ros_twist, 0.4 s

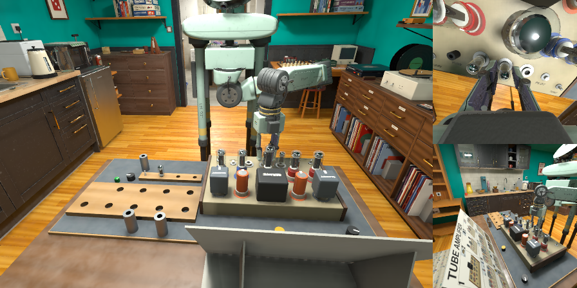R 540 119 110, 0 0 -100, 22 -98 0, 30. Base. Camera 1203 -14 514, -88 -4 -48, -4 100 -2

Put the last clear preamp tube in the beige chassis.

twist: {linear: {x: 0.000, y: 0.000, z: 0.013}, angular: {x: 0.00, y: 0.00, z: 0.00}}
gripper: {position: 0.032}
cmd_vel: {linear: {x: 0.000, y: 0.000}, angular: {z: 0.000}}
